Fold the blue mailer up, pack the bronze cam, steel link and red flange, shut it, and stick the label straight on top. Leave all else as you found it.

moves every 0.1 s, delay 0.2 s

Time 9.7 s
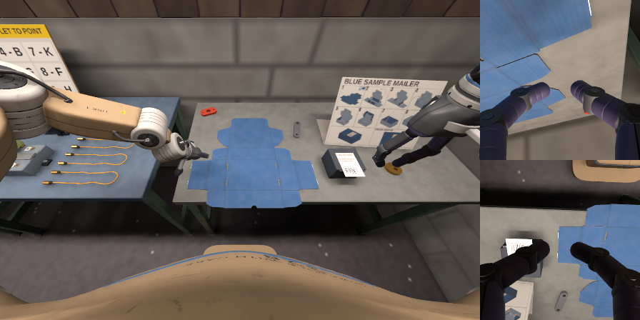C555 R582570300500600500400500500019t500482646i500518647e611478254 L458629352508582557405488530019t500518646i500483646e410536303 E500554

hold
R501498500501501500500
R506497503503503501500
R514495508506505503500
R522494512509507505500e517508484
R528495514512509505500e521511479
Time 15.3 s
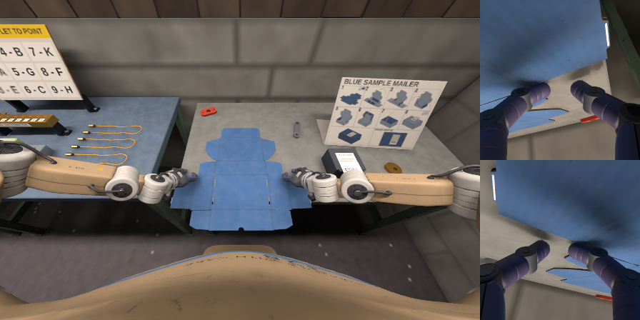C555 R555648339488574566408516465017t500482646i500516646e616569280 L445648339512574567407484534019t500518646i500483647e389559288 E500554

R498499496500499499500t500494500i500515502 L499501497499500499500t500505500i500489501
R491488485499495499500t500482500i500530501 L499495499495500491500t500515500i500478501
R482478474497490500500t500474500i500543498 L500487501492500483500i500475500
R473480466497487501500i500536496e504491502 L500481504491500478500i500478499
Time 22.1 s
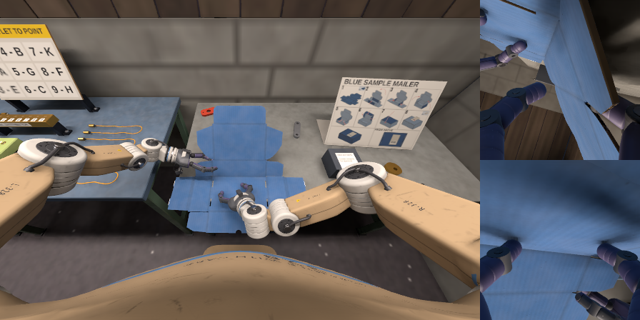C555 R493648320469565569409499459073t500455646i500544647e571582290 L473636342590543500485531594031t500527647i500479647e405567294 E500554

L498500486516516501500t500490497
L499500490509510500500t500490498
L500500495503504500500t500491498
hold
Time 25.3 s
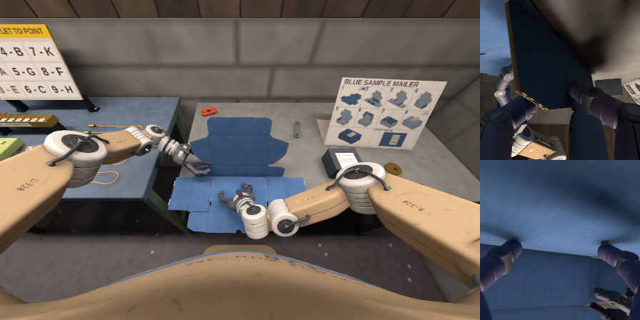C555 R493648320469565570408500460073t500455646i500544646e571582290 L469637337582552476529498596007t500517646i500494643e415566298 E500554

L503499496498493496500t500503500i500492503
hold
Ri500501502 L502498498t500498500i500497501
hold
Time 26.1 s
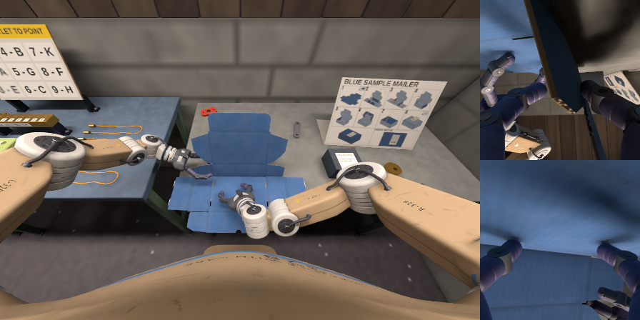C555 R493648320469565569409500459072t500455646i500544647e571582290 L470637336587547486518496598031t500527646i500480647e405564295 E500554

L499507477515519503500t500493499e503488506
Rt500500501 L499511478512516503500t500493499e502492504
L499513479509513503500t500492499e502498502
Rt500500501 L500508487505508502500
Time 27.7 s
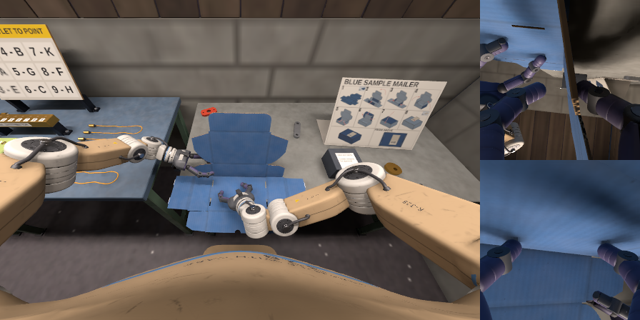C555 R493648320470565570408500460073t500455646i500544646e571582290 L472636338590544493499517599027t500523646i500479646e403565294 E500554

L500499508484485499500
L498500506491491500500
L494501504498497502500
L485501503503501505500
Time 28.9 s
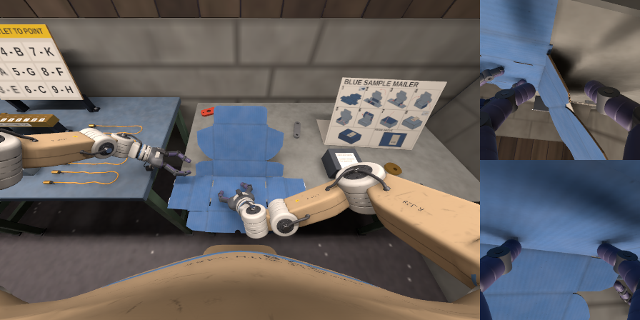C555 R493648321469565570408500460073t500454646i500544647e571582290 L445638341577563507480514597047t500532646i500468646e388555289 E500554

hold
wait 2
L501498499
L501497499
hold
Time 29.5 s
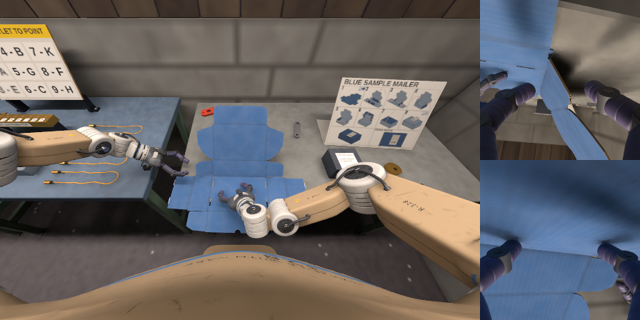C555 R493648321469565570408499460073t500455646i500545647e571582290 L444637341577564506481513597047t500532646i500468646e387553289 E500554

hold
Rt500501500i500499500
hold
Re497497503
R502508497i500498500e492488509
Rt500502501e489484512
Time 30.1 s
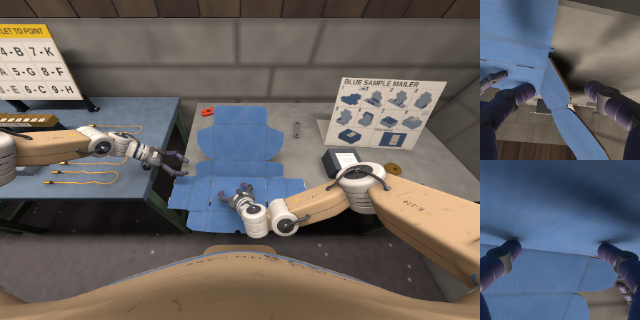C555 R493648321469565570408500460073t500455646i500545646e571582290 L444637341577564506481513597047t500532646i500468646e387553289 E500554

Re486483511
Re484483510
Re481483508
Ri500498501e479482507
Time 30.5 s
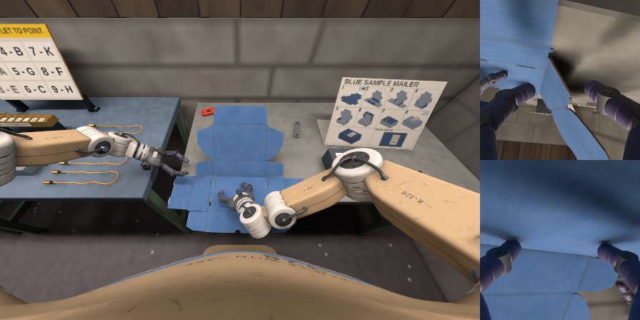C555 R493648321469564570408500460073t500454646i500544646e567574295 L444637341577564506481513597047t500532646i500468646e387553289 E500554

Re476482505
Re474482503 L501499498
R506505499492502498500i500498501e492491502 L502497481504500502500
R511500501484507496500e514504501 L503494456511502505500
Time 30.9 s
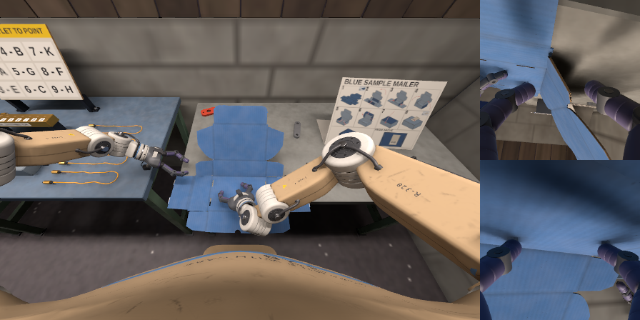C555 R493648321469564570408500460073t500455646i500545646e558566299 L444637341577564506481513597047t500532646i500468646e387553289 E500554

R515496503480511496500e521512499 L506491440515503507500e458486460
R517492503479512496500i500501500e513508498 L510490436515504507500e464491459
R518489505479513496500t500496501e502496502 L519492436515504507500e475497465
R517488506479513496500t500498500e494487505 L530495441516504506500e487507475
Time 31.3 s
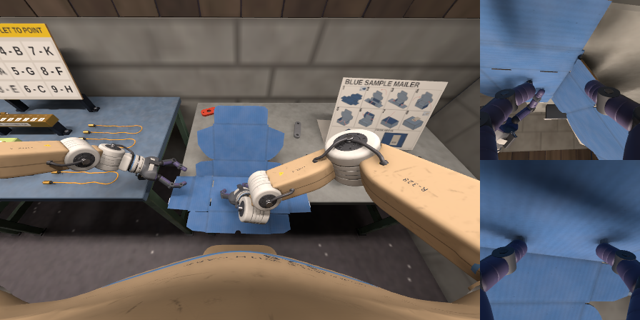C555 R497647321478577560405497469066t500460646i500543647e561566298 L445635325572568513483499598047t500532646i500468646e375548278 E500554

R516488506479513495500e490481507 L536499444516504506500e495518484
R515488506479513495500t500499499e488475508 L538500447515504507500e503526493
R513490504482511496500e488475506 L542504454515504507500
R509493502486508497500e489478504 L545509463515503506500
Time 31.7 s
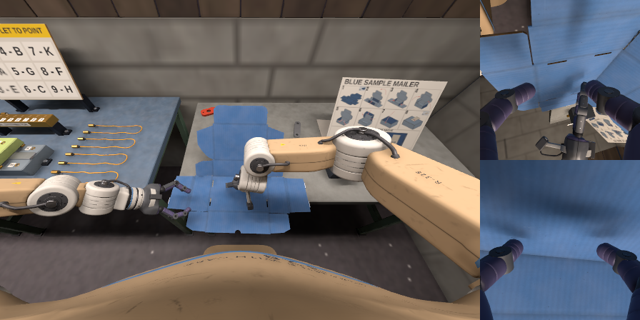C555 R504643324492593537401496488071t500456647i500544647e560562300 L456634300566570526490474596047t500532646i500468646e368551266 E500554

R506496501491505498500e490486502 L542514472513502506500
R504498500495503499500e493492501 L539517479512502506500
Re497496500 L529516487509501504500
R502500499 L517513493505500502500
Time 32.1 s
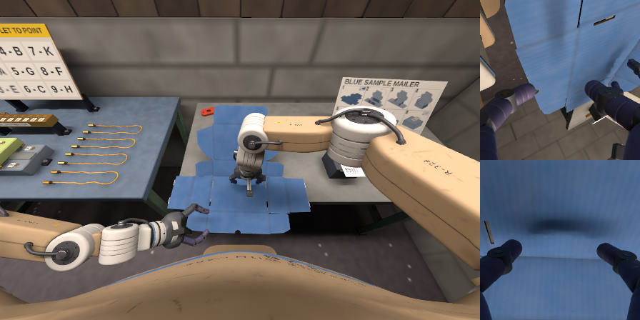C555 R507641325500598518400500501072t500455646i500544647e556553302 L474637284561570537498454589047t500532646i500468646e377571267 E500554

R502504500e497498500 L508517498
R502508499e496498500 L504523502
R502514499 L502520502501500500500
R502520499500500500500
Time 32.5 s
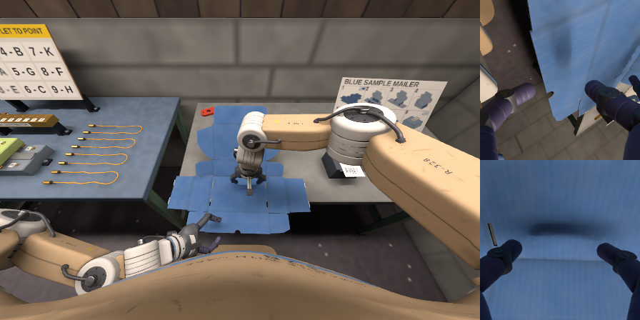C555 R508642325500599516400500502072t500455646i500544647e555552303 L482645281558569542501447585047t500532646i500468646e386585264 E500554

R502517499 L501500504499500500500
R502508499 L502499512496500500500
L501499514496500500500
L500497510497500500500
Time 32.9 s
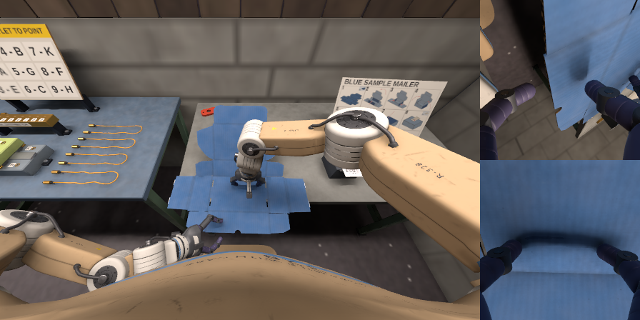C555 R508648326500599516400499502072t500455646i500544646e554555302 L483650282559569542501447585047t500532646i500468646e388586265 E500554

Rt500500501i500501501 L500493505497500500500
L501490504496501501500
L503483507492501500500
Ri500502502 L504474513485501500500
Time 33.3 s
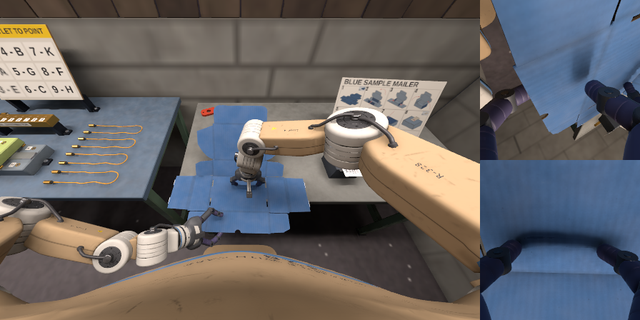C555 R508648326500599516400499502072t500455645i500543646e554555302 L482649287559571539501452588048t500532646i500468646e387581270 E500554

L502472520479501500500i500503500
L500476527476500501500i500506499
Rt500501501 L500483532477500502500i500509499
L500486537479500503500i500512499
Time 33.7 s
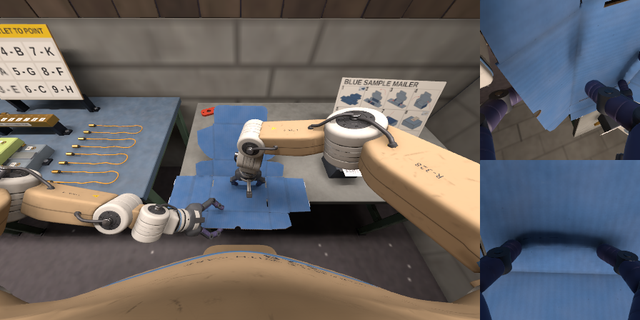C555 R508647326500599516400500502072t500455646i500543646e554555302 L483641292560577523502469595055t500532646i500461647e388567283 E500554

Ri500502502 L501491540482500502500i500514498e521475522
L502500539485500501500i500516498
L501507536489500501500i500516498
Ri500503502 L501512531491500501500i500515498
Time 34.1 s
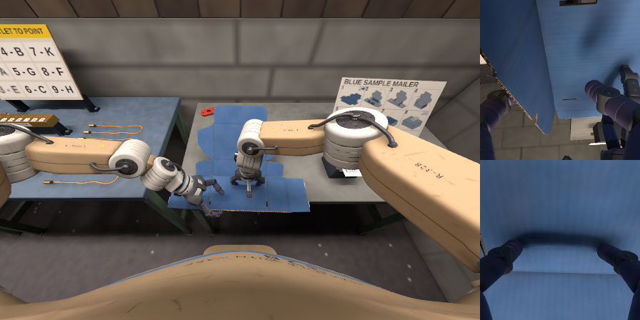C555 R508648326500599516400500503072t500456646i500544646e553555302 L483636305558581499502500600055t500532646i500461647e395554294 E500554

L501510520495500500500
Li500513498
Rt500499500 L501495493504500500500
L500486477509500500500
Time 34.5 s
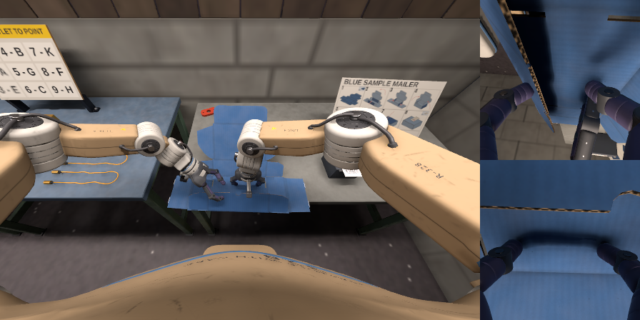C555 R508648326500599516400499503072t500456646i500544647e553555302 L483640317558581487502514599049t500532646i500467647e404554298 E500554

L499486466508497499500i500510498
L498494463502493498500i500506498
Ri500504501 L498503467496491498500i500502499
L497507476493492498500i500499500
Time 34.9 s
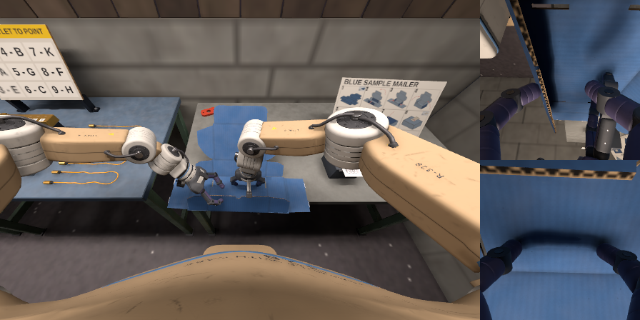C555 R508648326499599516400499503072t500455646i500543647e554555302 L483637309558581495501506600040t500532646i500475646e396554295 E500554

R503508498 L498505485494494498500i500496501
Ri500505501 L499502490496496498500i500493501
L499499494497497499500i500492501
L498497496498497499500i500494501
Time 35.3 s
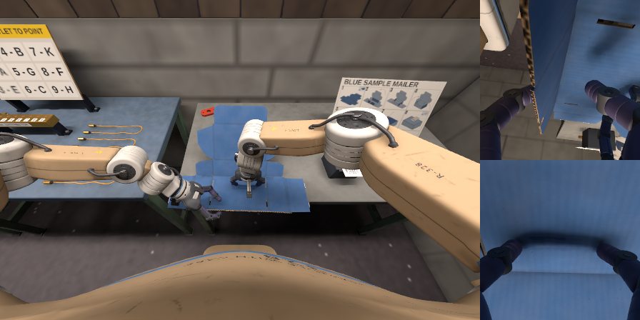C555 R508648326500599516400499503072t500455646i500544646e554555302 L481639298561579496489514598039t500532646i500476645e391558290 E500554

L493490495495495498500
L486481492491491497500e480488489
L483481492490489497500
L483486493491490498500
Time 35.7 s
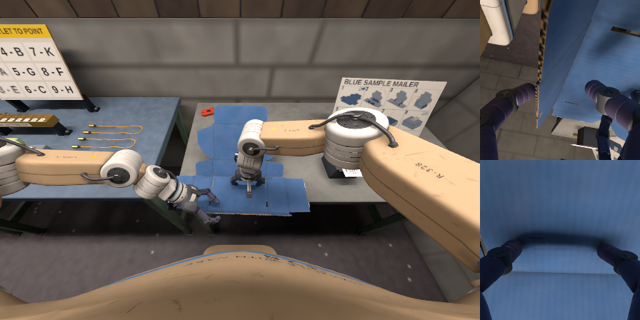C555 R508648326500599516400499503072t500455646i500544646e554555302 L479637296563578495483519597047t500532646i500469646e387558287 E500554

Rt500499501 L480492495492491498500
Ri500505502 L474497497491490497500
L465500498488487496500
L455502498485483496500
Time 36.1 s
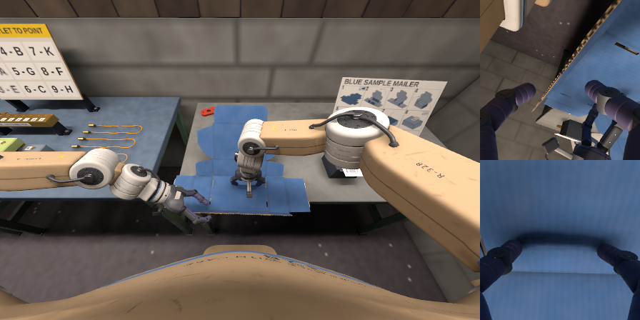C555 R508647326500599516400499503072t500455646i500544646e554554302 L471631294566575496469532590047t500532646i500469646e378553280 E500554

L451502497484482495500
Ri500506501 L451502497483481495500
L464501497487486496500
L485500499
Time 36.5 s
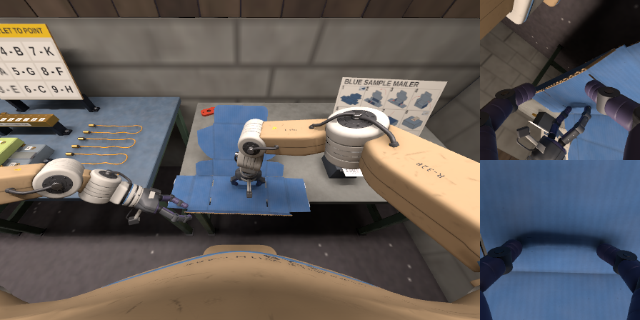C555 R508647326500599516400499503072t500455646i500544647e554554302 L453631293572569497453552571047t500532646i500469646e367551265 E500554

hold
hold
Ri500506501
hold
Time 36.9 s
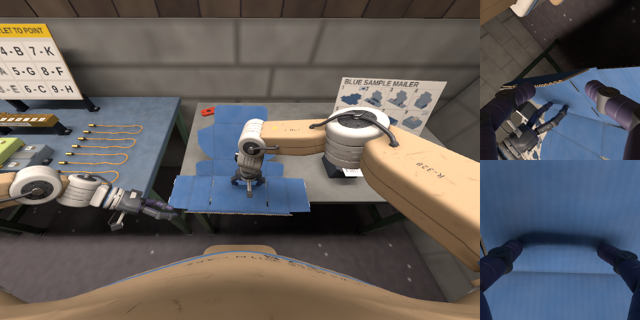C555 R508647326500599516400499503072t500456646i500544647e554554302 L444632292575566498447561559047t500532646i500469646e364549259 E500554

L502499498499499500500
L505503497492494499500
Rt500498500i500507501 L508506497486488498500
L509507497484486498500
L509507496484486498500e503505504
